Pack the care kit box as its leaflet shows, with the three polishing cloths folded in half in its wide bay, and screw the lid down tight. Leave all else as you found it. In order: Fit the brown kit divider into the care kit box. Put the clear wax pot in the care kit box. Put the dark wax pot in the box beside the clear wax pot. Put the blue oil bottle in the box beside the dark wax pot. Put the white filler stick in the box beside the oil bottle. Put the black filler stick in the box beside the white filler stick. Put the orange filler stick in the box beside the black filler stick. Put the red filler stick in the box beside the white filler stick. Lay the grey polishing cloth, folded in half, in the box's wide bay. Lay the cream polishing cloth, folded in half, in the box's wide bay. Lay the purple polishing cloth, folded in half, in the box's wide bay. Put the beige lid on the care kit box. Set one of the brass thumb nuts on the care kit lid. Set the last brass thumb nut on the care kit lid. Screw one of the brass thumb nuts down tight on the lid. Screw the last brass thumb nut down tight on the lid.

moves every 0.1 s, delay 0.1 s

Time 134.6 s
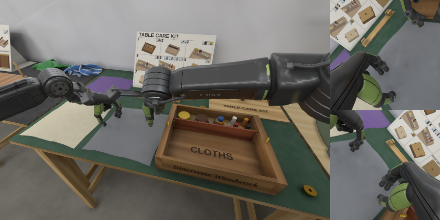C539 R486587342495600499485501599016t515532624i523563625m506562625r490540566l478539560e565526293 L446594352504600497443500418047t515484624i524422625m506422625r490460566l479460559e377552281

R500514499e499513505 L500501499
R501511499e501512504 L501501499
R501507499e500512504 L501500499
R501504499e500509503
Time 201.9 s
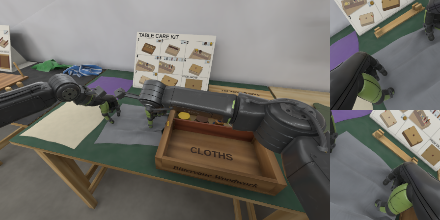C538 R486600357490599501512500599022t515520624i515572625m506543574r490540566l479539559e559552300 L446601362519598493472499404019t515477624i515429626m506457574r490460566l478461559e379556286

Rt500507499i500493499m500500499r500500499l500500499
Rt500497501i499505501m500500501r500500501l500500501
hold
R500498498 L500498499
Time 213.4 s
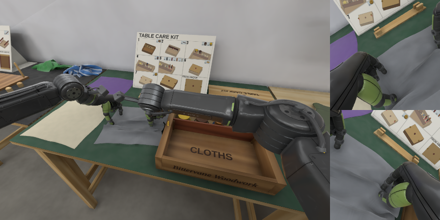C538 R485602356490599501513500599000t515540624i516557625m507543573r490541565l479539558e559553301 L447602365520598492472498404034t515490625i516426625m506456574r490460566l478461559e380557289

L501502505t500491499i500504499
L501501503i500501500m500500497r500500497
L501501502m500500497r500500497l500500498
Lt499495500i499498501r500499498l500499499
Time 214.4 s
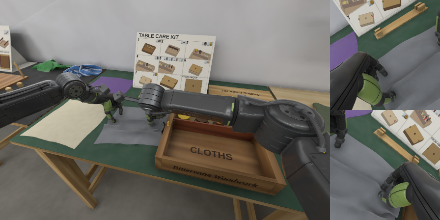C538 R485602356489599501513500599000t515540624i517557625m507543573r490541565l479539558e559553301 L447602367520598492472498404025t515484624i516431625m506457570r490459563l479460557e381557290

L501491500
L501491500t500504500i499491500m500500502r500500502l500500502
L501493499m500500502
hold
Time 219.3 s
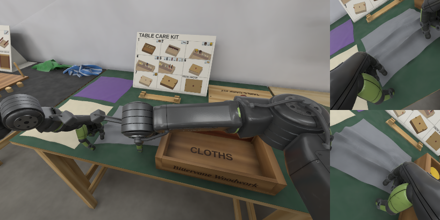C538 R479601328488599495513506599020t515523624i515571625m507543574r490541566l479539559e559549300 L439601330519598489472494404019t515477625i515429625m506457574r490460566l479461559e369558259

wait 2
R501500499 L501500499
hold
R501501499 L501501499
hold
R500501500 L501500500
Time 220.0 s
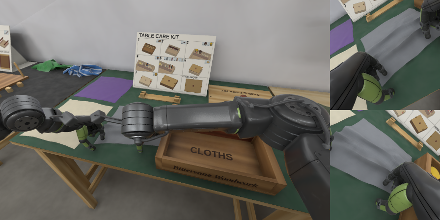C538 R479601328488599496513506599020t515523624i515571625m507543574r490541566l479539559e559550300 L439601330519598489472494404019t515477625i515429625m506457574r490460566l479461559e369558259

R500501500 L501500500
R500501499 L501501499
L501501499
L501501499
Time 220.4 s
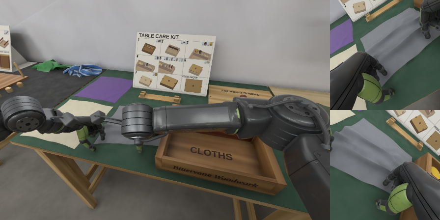C538 R479601328488599496513506599020t515523624i515571625m507543574r490541566l479539559e559550300 L439602330519598489472495404019t515477625i515429625m506457574r490460566l479461559e369558259

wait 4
R500501498
R500501497 L500501498
R499501496 L500501497
R498501493i501498500 L499500496
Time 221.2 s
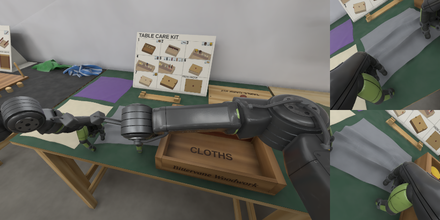C538 R479601328488599496513505599020t515523624i515572625m507543574r490541566l479539559e559550301 L439602330519598489472495404019t515477625i515429625m506457574r490460566l479461559e369558259

R497501490 L498501494i500502500
R496500488i501495500 L497501493
R495500487i501494500 L496501492i499504500
R495500487 L496501492i499505500
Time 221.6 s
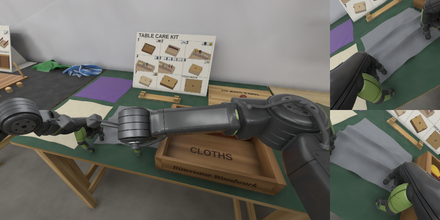C538 R478601325488599496513505599021t515523625i515574626m507543574r490541566l479539559e558550300 L438602328519598490472495404021t515477625i515426626m506457574r490460566l479461559e368558256

R495500487i500495499 L496501492i500506499
R496500486i500495499 L496501491i500507499
R496500487 L496501491i500507499
R496499488 L496500492i500506499
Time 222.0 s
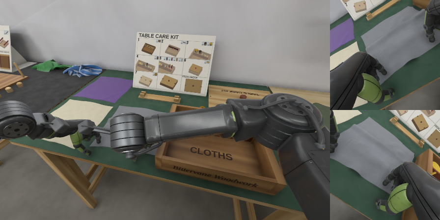C538 R476601320488599496513506599019t515523625i515570625m507543574r490541566l479539559e555549301 L437602325519598490472495404020t515477625i515427626m506457574r490460566l479461559e368558252

R496499488 L497500492
R496499488 L497501493
R497499489i500500499 L497500494
R498500491i500501500 L498500494
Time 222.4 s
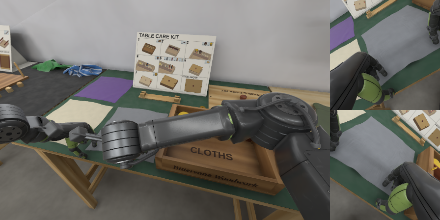C538 R474601315488599496513506599018t515523625i515568625m507543574r490541566l479539559e553549301 L435602322519598489472495404019t515477625i515431625m506457574r490460566l479461559e368558249

R498500493i500503500 L499501495
R498500496 L499501496
R499500497 Li501502500
hold
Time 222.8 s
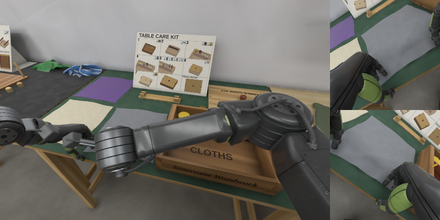C538 R473602312488599496513506599019t515523625i515570625m507543574r490541566l479539559e551549301 L434602321519598489472495404019t515477625i515430625m506457574r490460566l479461559e368558246

Ri500500501
Li500502500
hold
R501499500 L501499499
R501497500 L501497499
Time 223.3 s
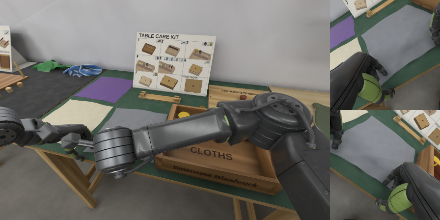C538 R472601311488599496513506599020t515523625i515571626m507543574r490541566l479539559e551549301 L434602321519598489472495404019t515477625i515429626m506457574r490460566l479461559e368558246

R501493502 L502493501
R502489506 L503488504i500500499
R505490511i500500499 L505489509i500498500
R507495515 L506494514
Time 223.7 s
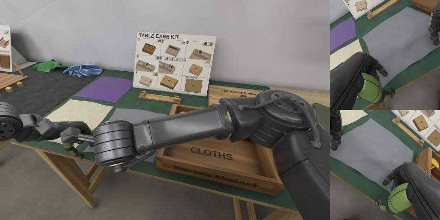C539 R471595311489599495513506599019t515523625i515571626m507543574r490541566l479539559e550544299 L433595320519598489472494404018t515477625i515431625m506457574r490460566l479461559e366554245

R507498518 L507498518
R507499520 L507499519500501501500
R507500519 L507499518
R507500519 L507500518500500500500
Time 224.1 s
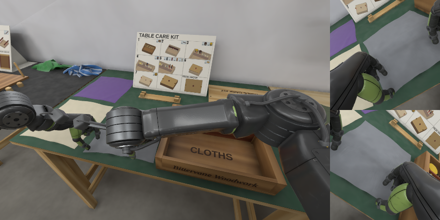C538 R476598321488599495513506599019t515523625i515571625m507543574r490541566l479539559e555547300 L437598329518598488471494404019t515477625i515429625m506457574r490460566l479461559e369557256

R508499519 L507500518
R507499519 L507499517
R507499518 L506499517500500500500
R507499518 L506499518
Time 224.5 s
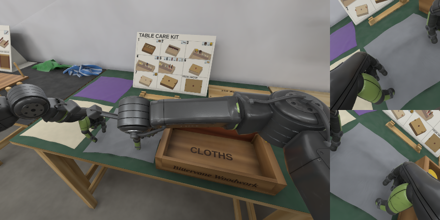C538 R478598330488599495512506599019t515523625i515571625m507543574r490541566l479539559e558547300 L440598337518598488471494404019t515477625i515429625m506457574r490460566l479461559e370557265

R507499518 L507499517
R507499518 L507499517
R507500518 L507499517
R507500517 L506500516500500501500
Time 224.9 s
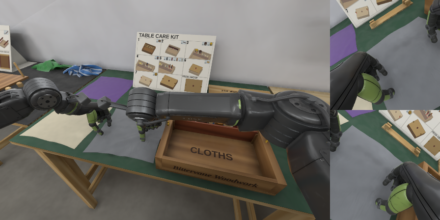C538 R481598338488599495512506599019t515523625i515571625m507543574r490541566l479539559e560548300 L442598345518598488471493404019t515477625i515429625m506457574r490460566l479461559e373557274

R506502514 L505502514
R504505510 L504505510
R503507506 L503506506
R502505504 L502504503
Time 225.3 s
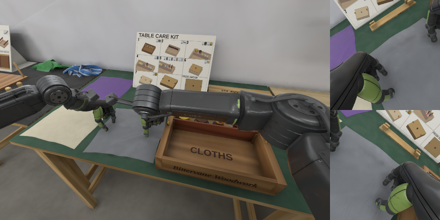C538 R483600344488599495513506599019t515523625i515571625m507543574r490541566l479539559e560549300 L444600351517598487471493404019t515477625i515429625m506457574r490460566l479461559e375558280

R501502501 L501502501
hold
hold
hold
hold
